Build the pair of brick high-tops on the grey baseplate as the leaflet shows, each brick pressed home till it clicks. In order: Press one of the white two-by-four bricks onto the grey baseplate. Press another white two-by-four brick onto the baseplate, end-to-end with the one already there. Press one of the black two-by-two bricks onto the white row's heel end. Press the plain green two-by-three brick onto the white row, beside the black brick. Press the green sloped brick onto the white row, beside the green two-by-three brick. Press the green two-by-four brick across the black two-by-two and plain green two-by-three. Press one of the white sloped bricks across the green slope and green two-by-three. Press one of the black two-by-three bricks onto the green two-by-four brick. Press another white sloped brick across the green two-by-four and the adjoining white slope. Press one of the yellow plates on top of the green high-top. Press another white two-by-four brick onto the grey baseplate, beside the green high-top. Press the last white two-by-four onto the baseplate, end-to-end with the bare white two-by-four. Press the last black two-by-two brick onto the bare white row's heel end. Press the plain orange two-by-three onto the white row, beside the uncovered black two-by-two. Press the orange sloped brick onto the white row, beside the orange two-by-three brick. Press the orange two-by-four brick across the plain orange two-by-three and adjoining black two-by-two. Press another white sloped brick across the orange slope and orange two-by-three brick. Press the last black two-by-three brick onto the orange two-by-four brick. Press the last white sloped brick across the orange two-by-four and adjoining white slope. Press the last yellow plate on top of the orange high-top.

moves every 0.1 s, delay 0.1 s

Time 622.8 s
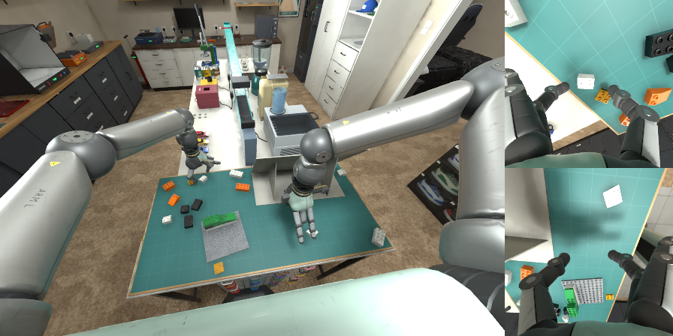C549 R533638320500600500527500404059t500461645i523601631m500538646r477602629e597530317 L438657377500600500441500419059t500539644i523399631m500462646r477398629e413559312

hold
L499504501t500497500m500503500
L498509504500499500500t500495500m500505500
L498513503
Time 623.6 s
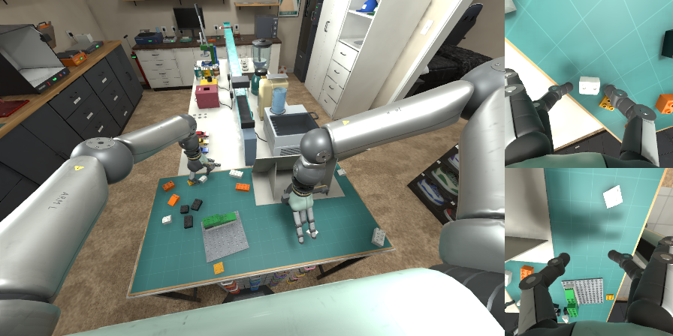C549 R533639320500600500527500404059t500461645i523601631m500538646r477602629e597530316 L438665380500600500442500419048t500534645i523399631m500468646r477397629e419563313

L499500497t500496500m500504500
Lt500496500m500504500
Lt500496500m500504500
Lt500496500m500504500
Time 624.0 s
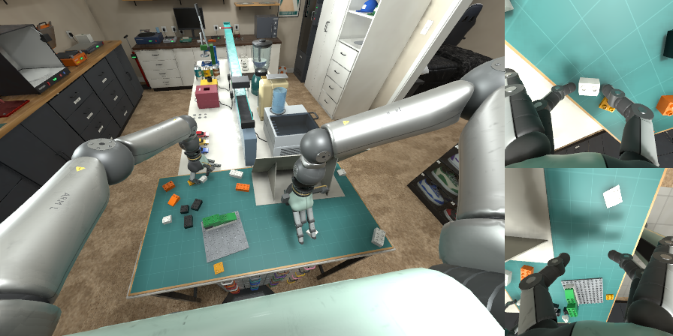C549 R533638320500600500527500404059t500461645i523601631m500538646r477602629e597530317 L438665380500600500442500419038t500529645i523399631m500473646r477397629e420564313

Lt500496500m500504500
Lt500496500m500504500
L500498498t500496500m500504500
L501491496500503500500t500496500m500504500
L503483492500507500500t500501500m500499500
L509480482500518500500t500489497i500500499m500517494r500503503
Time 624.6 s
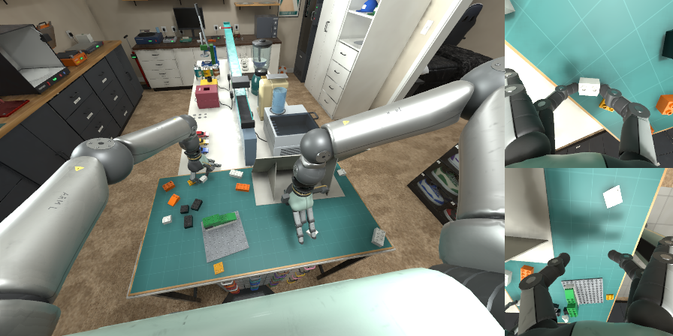C549 R533639320500600500527500404059t500461645i523601631m500538646r477602629e597530316 L438664379500600500440500420029t500525645i523399631m500478646r477397629e419563313

L514481472500529500500t500478491i500503502m500534484r500506505
L517483467500536500500t500469485i500506505m500544474e478479493
L519484466500538500500i500506505m500542475r500506505e484479495
L519485466500538500500t500469485i500505503m500542474r500506505e488480496
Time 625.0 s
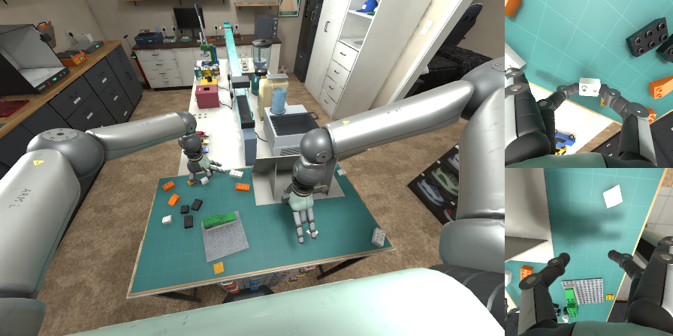C549 R533638320500600500527500404059t500461645i523601631m500538646r477602629e597530316 L443656369500600501414500449025t500523644i523404635m500480645r477402633e408555311

L519486466499538500500i500504503r500506505e491483497
L519487466499539500500r500507505
L519489466499538500500i500505503r500507504
L519488467500538500500t500470486i500502501r500504503
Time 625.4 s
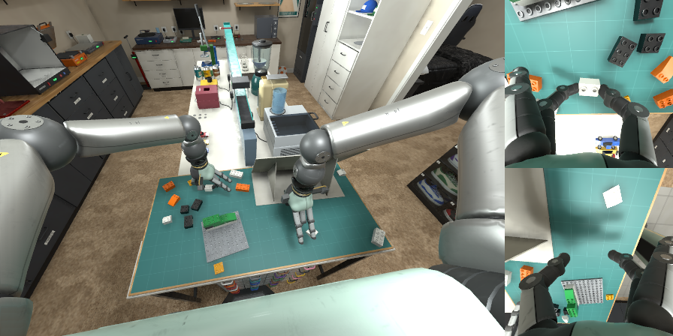C549 R533639320500600500527500404059t500461645i523601631m500538646r477602629e597530317 L451650354500600500400500506024t500522644i523409639m500480645r477408638e402547309

L519490466500538500500r500505503
L519491466500539500500i500502501r500505503e504486500
L519493467499538501500i500504502r500502501e507487502
L519495467499536501500r500502501e509490503
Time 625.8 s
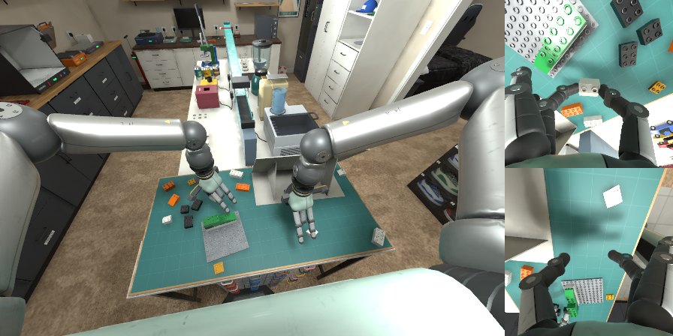C549 R533638320500600500527500404059t500461645i523601631m500538646r477602629e597530317 L460646340500600501421500561024t500522644i523412640m500480645r477414642e402540308

L518497469500534500500i500504502r500502501e510493503
L514502475500528500500i500504502e508497503
L509506482499520500500e507500503
L505506489499512500500i500503502r500502501
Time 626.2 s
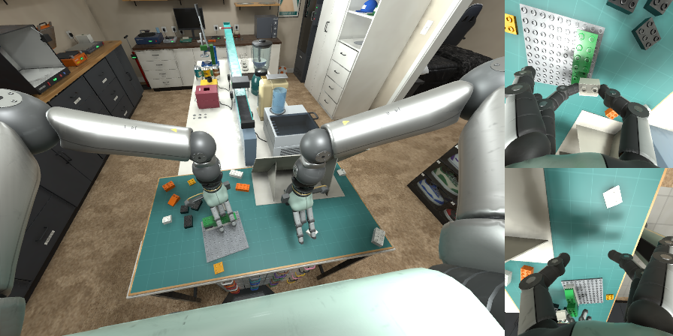C549 R533639320500600500527500404059t500461645i523601631m500538646r477602629e597530317 L467645327499600501460499592024t500522644i523417643m500480645r477417643e405537309

L503504494500506500500
L501502497
Li500500499
hold
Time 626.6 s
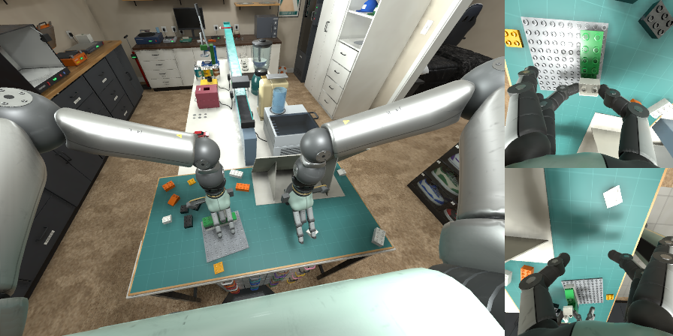C549 R533638320500600500527500404059t500461645i523601631m500538646r477602629e597529317 L469647324499600500472500596024t500522644i523420645m500480645r477418644e407537310

hold
Li500502501r500501500
hold
hold
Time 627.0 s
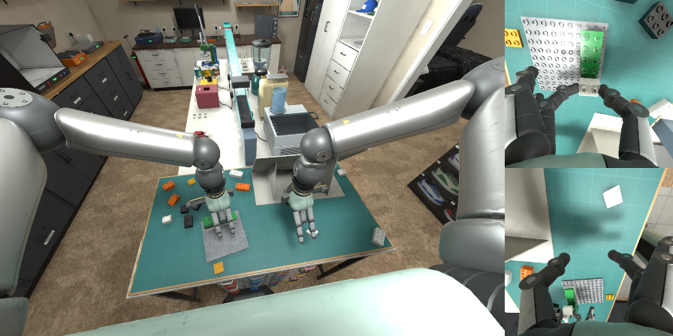C549 R533638320500600500527500404059t500461645i523601631m500538646r477602629e597530317 L469647324499600500472500596024t500522644i523420644m500480645r477419644e407537310

L499502498499499499500r500502501
L498506498499499498500
L498511498
L499513499
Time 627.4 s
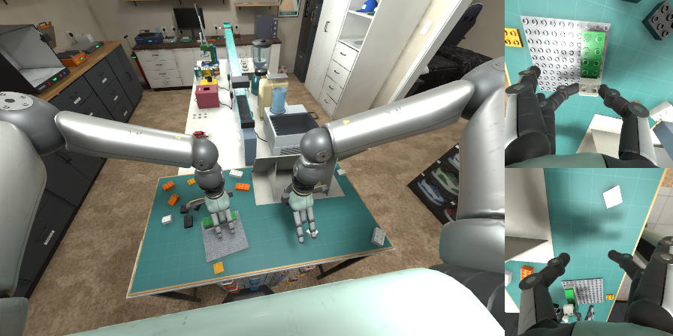C549 R533638320500600500527500404059t500461645i523601631m500538646r477602629e597530317 L468649324501600499471501596024t500522644i523422645m500480645r477421645e406538310

L500511499500500500500
L499506498
L498502499
L498501500
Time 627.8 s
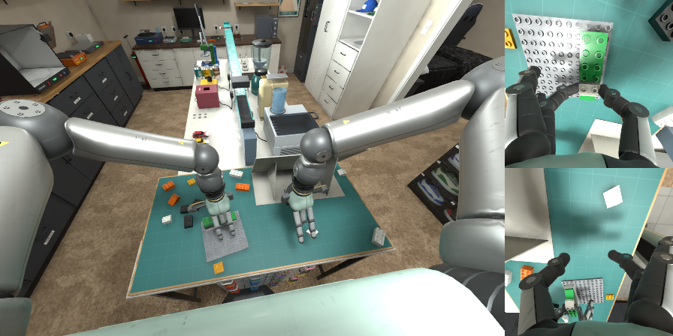C549 R533638320500600500527500404059t500461645i523601631m500538646r477602629e597530317 L468653324501600499471502596024t500522644i523422645m500480645r477421645e406542310

L499501498
L500501496
L499501496
L498500498
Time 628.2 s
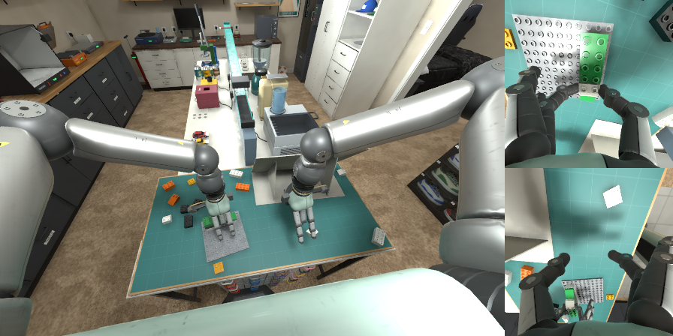C549 R533638320500600500527500404059t500461645i523601631m500538646r477602629e597530317 L468653323501600499471501596024t500522644i523422645m500480645r477421645e406542310

L498500500
L498501501
L498503500
L499506499
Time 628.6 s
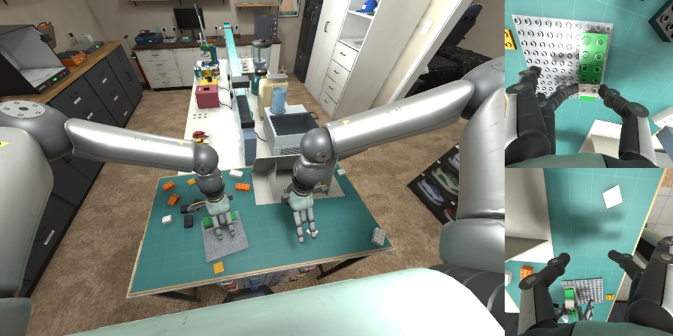C549 R533638320500600500527500404059t500461645i523601631m500538646r477602629e597530317 L468653324501600499471502596024t500522644i523422645m500480645r477421645e406542311

L499508499
L499508499
L499507499
hold
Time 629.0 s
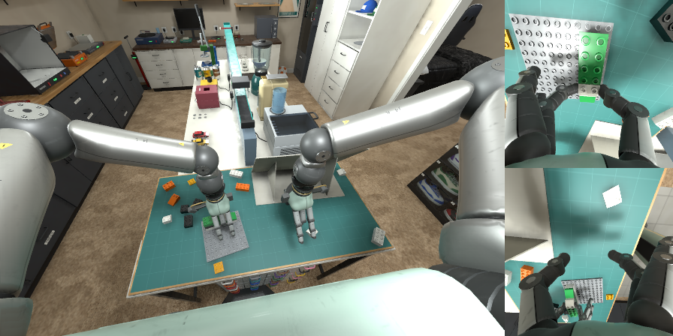C549 R533638321500600500527500404059t500461645i523601631m500538646r477602629e597530317 L468654324501600499471501596024t500522644i523422645m500480645r477421645e406543311

hold
L499505499t500485495m500524491
L499503498t500501500m500501500
L499501498m500500501
L499500498t500501500
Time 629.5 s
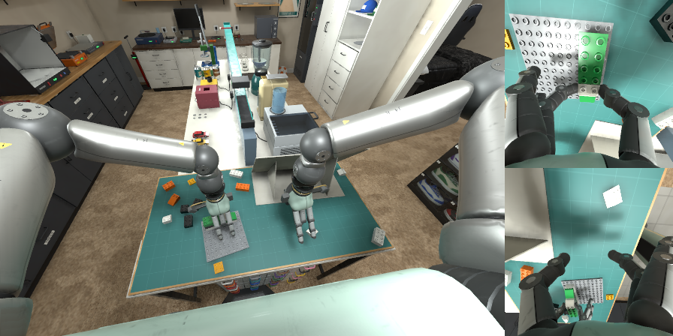C549 R533638321500600500527500404059t500461645i523601631m500538646r477602629e597530317 L468654324501600499471501596026t500522644i523422645m500479645r477421645e406543311

Lm500501500
Lt500501500m500501499
L499498498t500505500i500498499m500496499r500498499
L499496499t500511501i500487493m500490500r500488493
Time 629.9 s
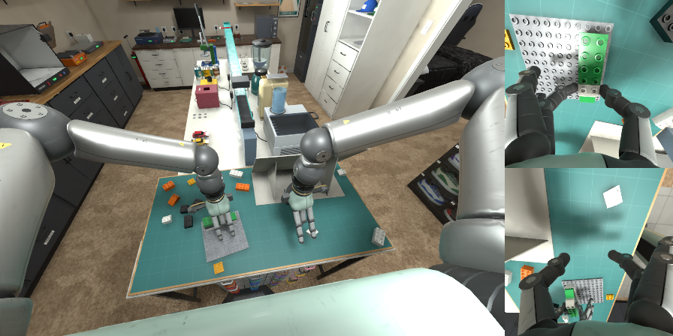C549 R533638320500600500527500404059t500461645i523601631m500538646r477602629e597529317 L468654324501600499471501596030t500524644i523422645m500477646r477421645e406543310

L497489501500498500500t500516501i500484490m500486500r500486492
L493482503500493500500t500513501i500483489m500488501r500485491
L480479510500483500500t500508500i500487491r500487491
L467481518500472500500i500490493r500490492e475491487
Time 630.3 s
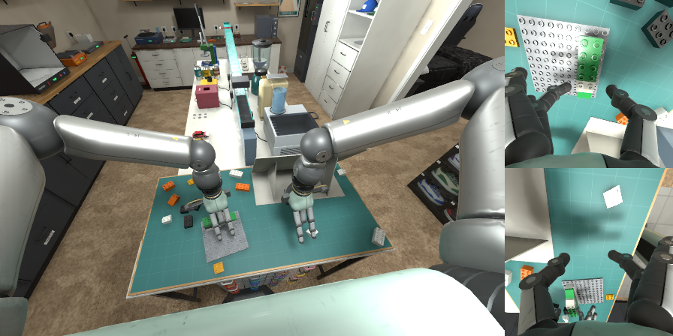C549 R533638320500600500527500404059t500461645i523601631m500538646r477602629e597529317 L465649325501600499463501593056t500538645i523406636m500464646r477407637e404540309

L459492523501465500500i500494495r500493494e474497486
L455503525501462500500
L456512524500463500500i500499499
L461516522500466501500i500496496
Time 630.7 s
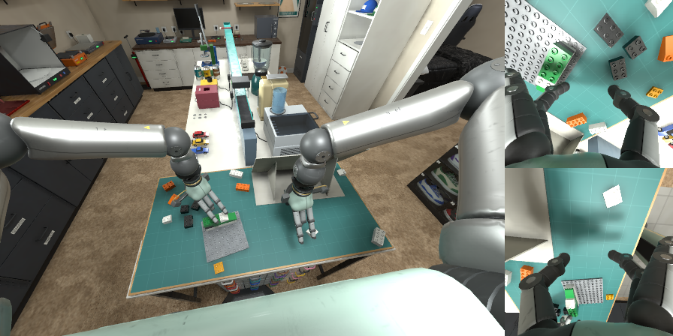C549 R533638320500600500527500404059t500461645i523601631m500538646r477602629e597530317 L448647336501600500420501561059t500540645i523401632m500462647r477398630e392539303

L472520515500475501500i500496496r500499499
L482521509501484501500i500496496
L491515504501492500500
L497507501500497500500
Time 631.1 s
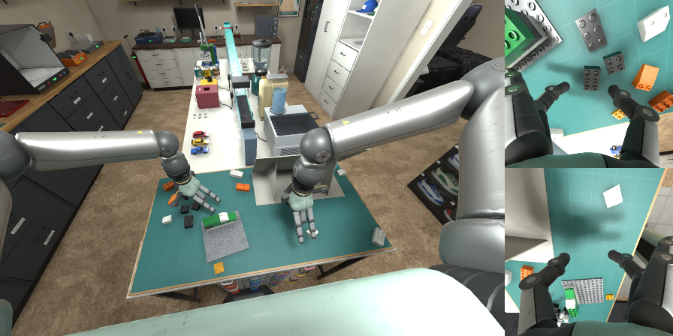C549 R533638320500600500527500404059t500461645i523601631m500538646r477602629e597530317 L437656343500600500405500531060t500540645i523401632m500462647r477398629e388547301

L499502500
hold
L500499499501500500500
hold
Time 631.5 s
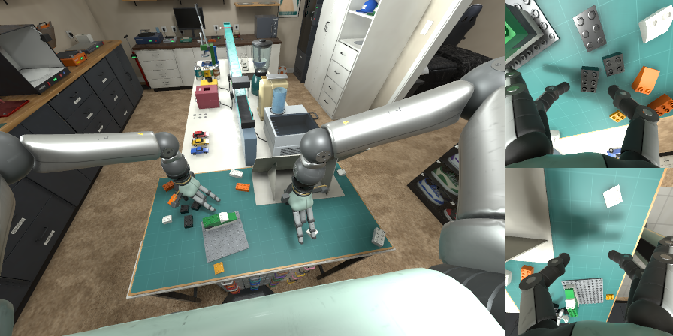C549 R533638320500600500527500404059t500461645i523601631m500538646r477602629e597530317 L436657343500600500404500529060t500540645i523400632m500462647r477397629e388548301

hold
L500503500t500497500i500497497m500504500
L500508501t500495500m500505500
L500513500m500505500e506506504
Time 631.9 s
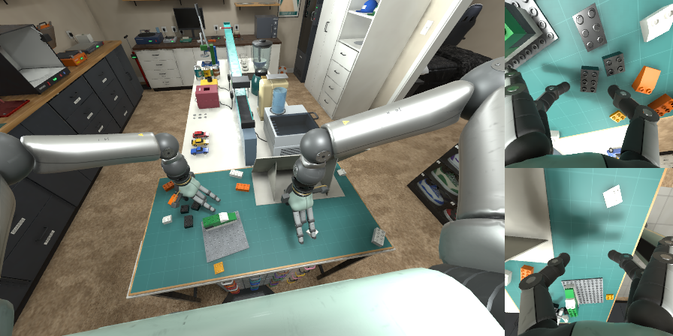C549 R533638320500600500527500404059t500461645i523601631m500538646r477602629e597530317 L436658344500600500404500529058t500539645i523401632m500463647r477397629e388548301

L500515500500501500500t500495500m500505500
L500512500t500496500m500505500
L500508499t500495500m500505500
Lm500505500
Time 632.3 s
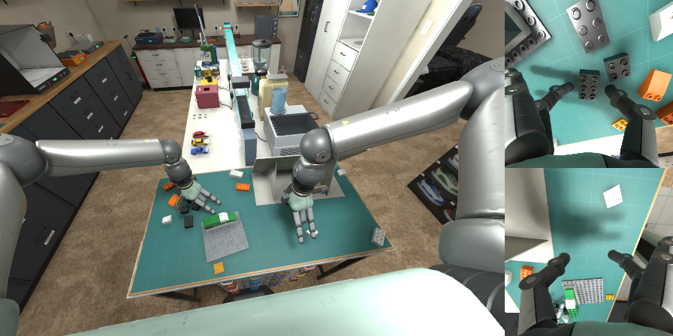C549 R533639320500600500527500404059t500461645i523601631m500538646r477602629e597530317 L436664344500600500405500530048t500534645i523401632m500468647r477397629e390551302

Lt500496500m500505500
Lt500496500m500505500
Lt500496500m500505500
Lt500496500m500505500
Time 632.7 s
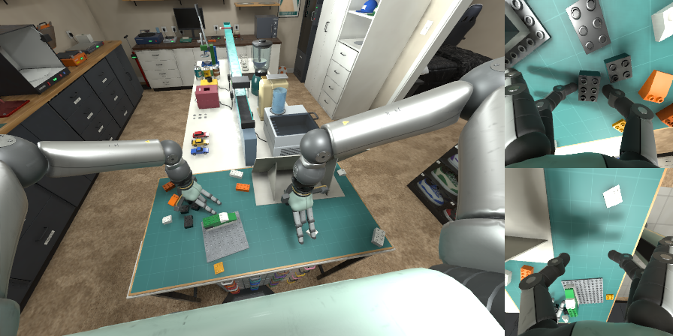C549 R533639320500600500527500404059t500461645i523601631m500538646r477602629e597530317 L436665344500600500405500530037t500530645i523401632m500475647r477397629e390552302

Lt500496500m500505500
Lt500496500m500505500
L500498499t500496500m500505500
L500491499t500495499i500497497m500509497r500501501
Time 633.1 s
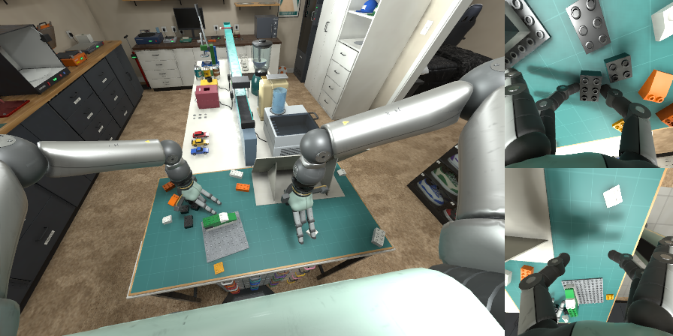C549 R533639320500600500527500404059t500461645i523601631m500538646r477602629e597530317 L436665344500600500405500530029t500526645i523401632m500479647r477397629e390552302

L501482498500501500500t500483494i500499499m500526488r500505504
L503470494500505500500t500473488i500502502m500541476r500506505
L507462490500510500500t500469485i500505504m500543472r500506505
L514463483500518500500t500469485i500506504m500543472r500506505e501474498
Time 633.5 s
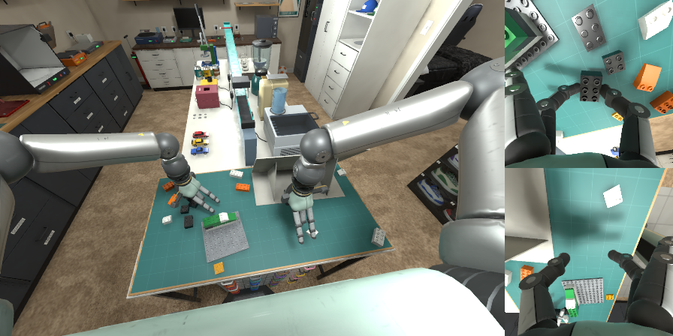C549 R533639320500600500527500404059t500461645i523601631m500538646r477602629e597530317 L437655343500600500406500535025t500524644i523403634m500482646r477402633e388548301

L519471476499526500500i500506504m500543473r500506505
L523481472499531501500t500470486i500505504r500507505
L525491472500533501500i500507504r500507504
L524498472500533500500r500507504
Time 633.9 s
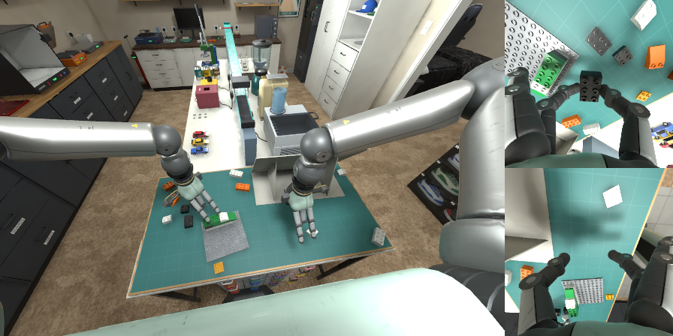C549 R533638320500600500527500404059t500461645i523601631m500538646r477602629e597530317 L444644334500600500424500565024t500524644i523409639m500481646r477407637e388538300

L522501473499531500500i500504502r500507504
L518502477499525500500i500504502r500507504
L514502483500519500500i500505502r500507504
L508502489500511500500e506498504
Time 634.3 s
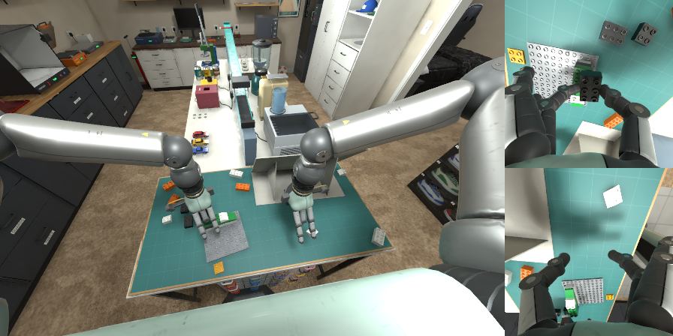C549 R533638320500600500527500404059t500461645i523601631m500538646r477602629e597530317 L454644322499600500463500593024t500524644i523416642m500481646r477417643e393536303

L504501494500505500500i500504502
hold
Li500502501r500501500
hold
hold
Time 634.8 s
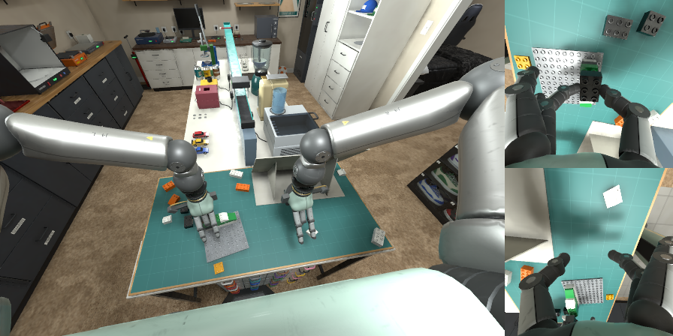C549 R533639320500600500527500404059t500461645i523601631m500538646r477602629e597530317 L456645320499600500471500596024t500524644i523421645m500482646r477421645e395536304

Lr500501500
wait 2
L500503498499500499500
L500507497499501498500
L500508497
L500505499500500500500
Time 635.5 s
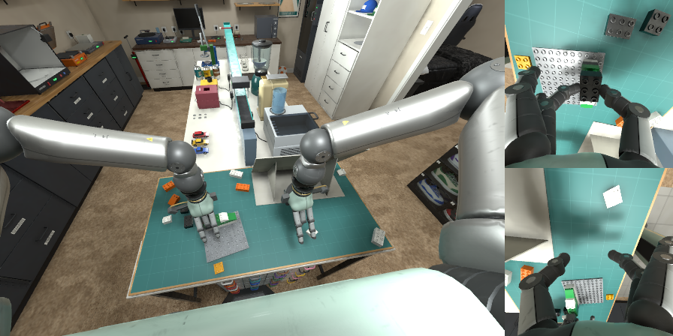C549 R533639320500600500527500404059t500461645i523601631m500538646r477602629e597530317 L456647319501600499471502596024t500524644i523422645m500481646r477422645e394537304

L500502500
hold
L501500500
L502500499
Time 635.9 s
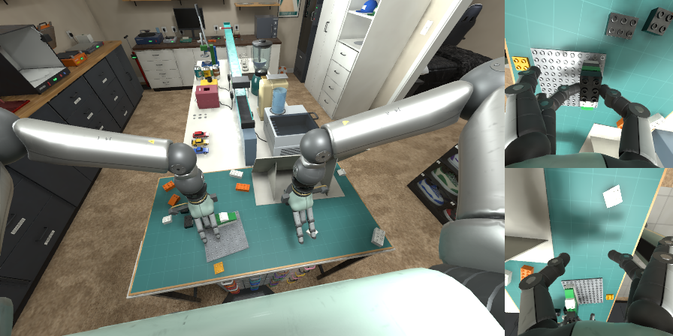C549 R533639320500600500527500404059t500461645i523601631m500538646r477602629e597530317 L456648320501600498471502596024t500524644i523422645m500481646r477422645e394538304

L501500497
L499500496
L498500497
L497501499
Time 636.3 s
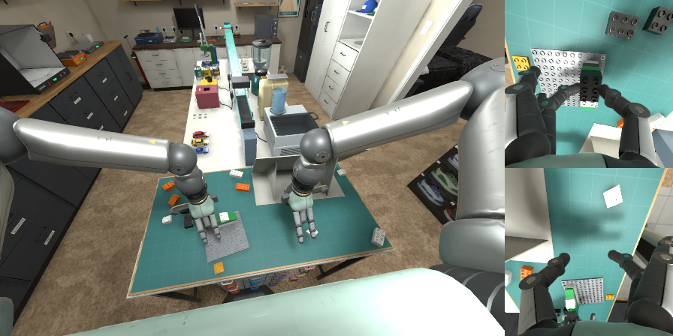C549 R533639320500600500527500404059t500461645i523601631m500538646r477602629e597530317 L456648319501600499471502596024t500524644i523422645m500482646r477422645e394538304

L498504500
L500507500
L500510500
L499511499
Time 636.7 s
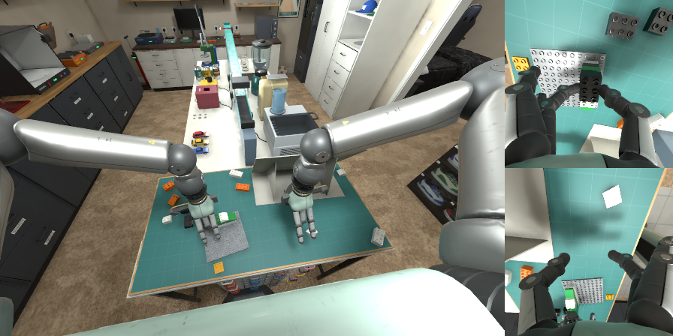C549 R533639320500600500527500404059t500461645i523601631m500538646r477602629e597530317 L456649320501600499471501596024t500523643i523422645m500481646r477422645e394539305

L500509499
hold
hold
R502501499500494500500 L499506499t500485495m500525490
R505503497500486500500 L499504499t500501500m500501500
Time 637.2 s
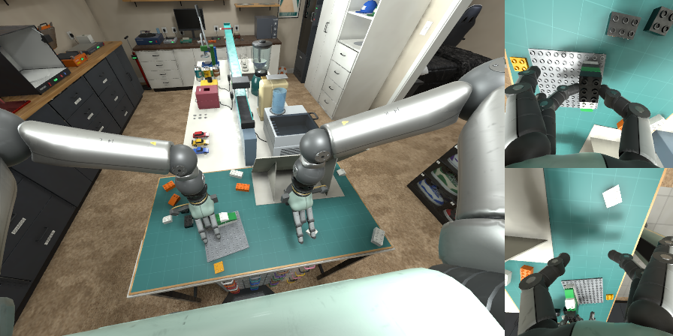C549 R533639321500600500527500404059t500461645i523601631m500538646r477602629e597530318 L456650320501600499471501596024t500523643i523422645m500481645r477422645e394540305

R510505495500477500500e514513495 L500502499m500501500
R514506494500470500500e517515493 L500500498t500501500m500501500
R516508492500466500500 Lt500501500m500501500
R516509491500463500500 L500498499m500501500
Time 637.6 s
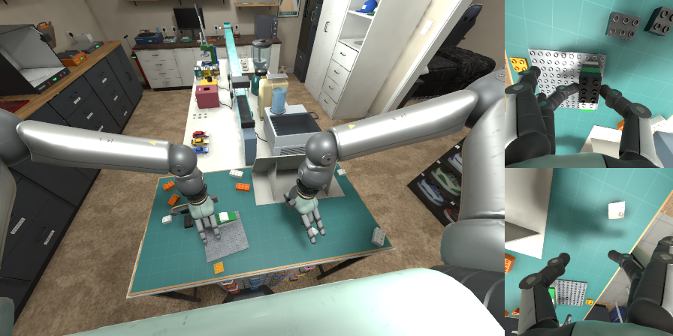C549 R537641319500600500557500418059t500461645i523601631m500538646r477602629e602534315 L456650319501600498471502596028t500525643i523422645m500479646r477422645e394540304

R516511490500462500500e517515491 L500498499t500504500i500498499m500496500r500498499
R516511491500463500500e517517490 L500495499t500510501i500488493m500488500r500488494
R517511492500463500500 L500488499t500516501i500483491m500484500r500483491
R516512492500462500500e517514488 L496481500i500484490m500486500
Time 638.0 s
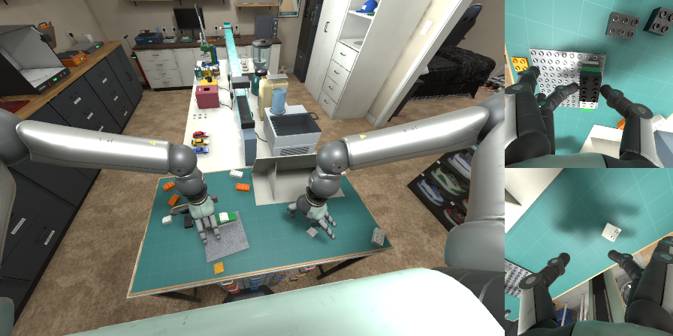C549 R544646315500600500592500461059t500461645i523601631m500538646r477602629e609540310 L456649319501600499471502596035t500528644i523420644m500475646r477420644e394539304

R516513491500462500500e517518487 L481478505t500508501i500486490m500492500r500487491
R516513492500462500500 L465478510t500503500i500495495m500497500r500492493
R515512492500464500500 L453483513t500500501i500491493r500494495
R513512492500466500500e513514486 L447489515t500499500r500495496e472492474
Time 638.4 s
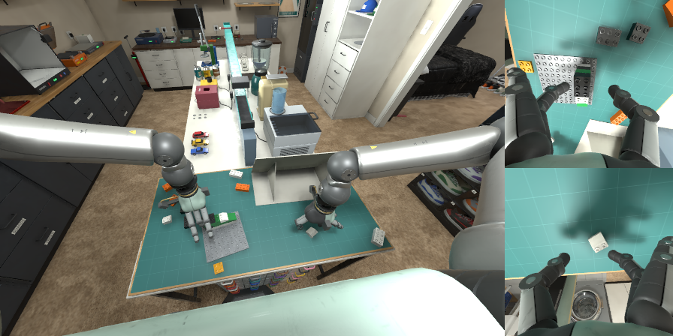C549 R552652312499600500598501518059t500461645i523601631m500538646r477602629e616546304 L448640322501600499471501596060t500540645i523404635m500462646r477402633e387533299

R511510494500472500500e511514488 L444493517e475494475
R509507496500480500500 L445495518501500501500e478497477
R506505497500487500500 L444497518i500498498e482500480
R502502497500494500500 L445499517r500499499e485502483
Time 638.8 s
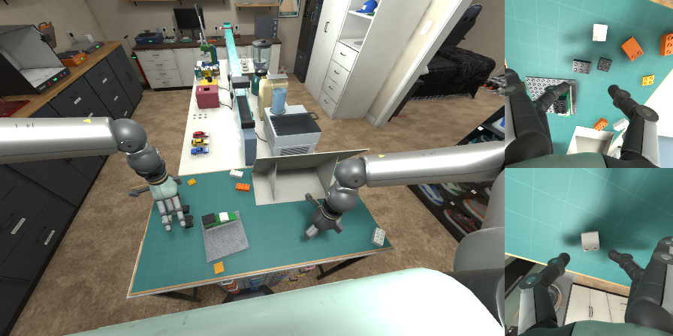C549 R557656310500600500582500557059t500461645i523601631m500538646r477602629e622550299 L425637331501600499471501596060t500540645i523398630m500462646r477398630e375531288

R501500498 L447500516e489504488
R500500499 L451502515501500501500i500498498e490508490
L460503512e492511493
L470503509
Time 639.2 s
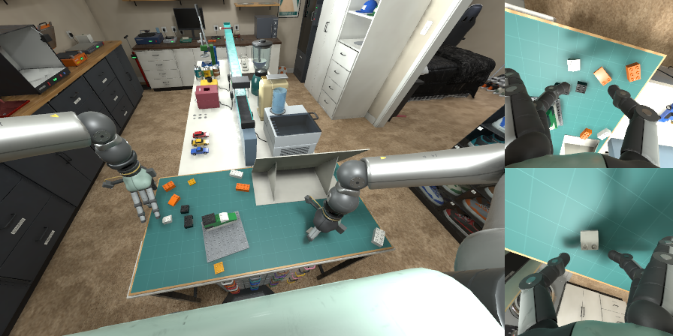C549 R558657309500600500579500561059t500461645i523601631m500538646r477602629e622551298 L402637339501600499471501596059t500539645i523399631m500462646r477399630e369533281

L483502505
L493500502
L498499499
hold
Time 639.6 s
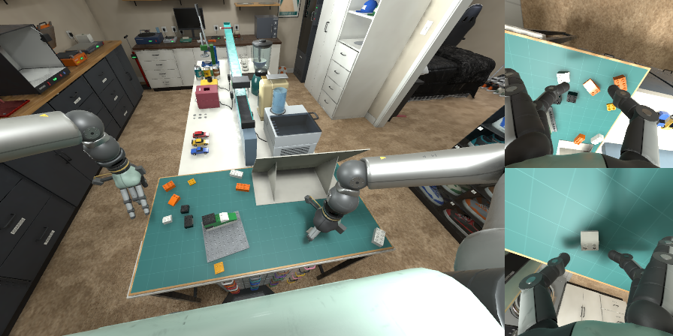C549 R558657309500600500579500561059t500461645i523601631m500538646r477602629e622551298 L393638342500600499471501596059t500539645i523399631m500462646r477399630e368535280

R500499499
hold
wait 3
R501500499 L501499500
hold
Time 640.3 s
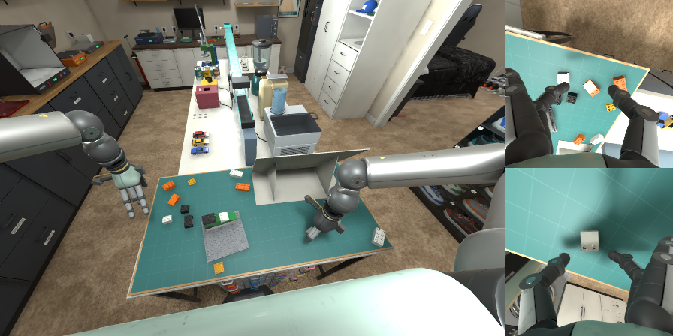C549 R558657309500600500579500561059t500461645i523601631m500538646r477602629e622551298 L393638342500600500471500596059t500539645i523399631m500462646r477399630e367535280

hold
hold
R499504502501501500500t500503500i500502498m500497500
R498509504501502500500t500505500m500495500
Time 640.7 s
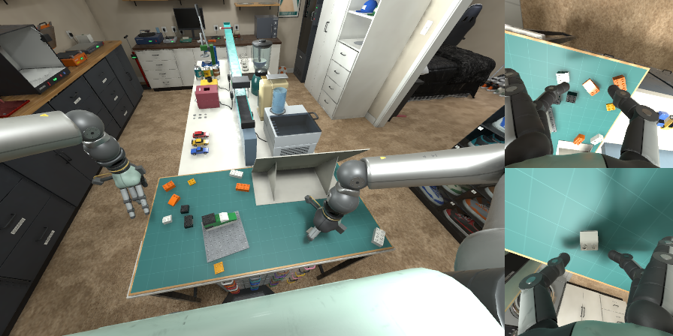C549 R558658310500600500579500561059t500461645i523601631m500538646r477602629e622551298 L393638342500600500471500596059t500539645i523399631m500462646r477399630e368535280

R498512504500502500500
R498514502500502500500t500505500m500495500
R500512501t500505500m500495500
R500508500t500505500
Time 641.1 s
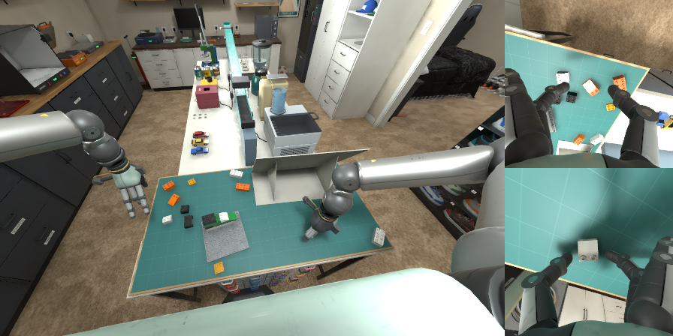C549 R557663311500600500581500559050t500465645i523600632m500533646r477602629e620553300 L393638342500600500471500596059t500539645i523399631m500462646r477399630e368535280

R500503499t500505500m500495500
Rt500505500m500495500
Rt500505500
Rt500505500m500495500
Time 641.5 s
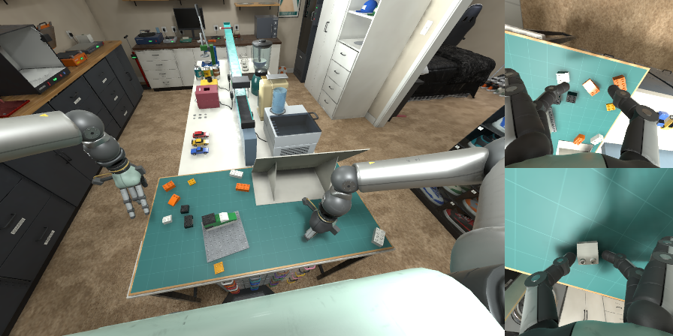C549 R557665311500600500581500559040t500470645i523600632m500528646r477602629e620554301 L393638342500600500471500596059t500539645i523399631m500462646r477399630e368535280

Rt500505500m500496500
Rt500505500m500496500
Rt500505500m500496500
R499498499t500505500m500496500
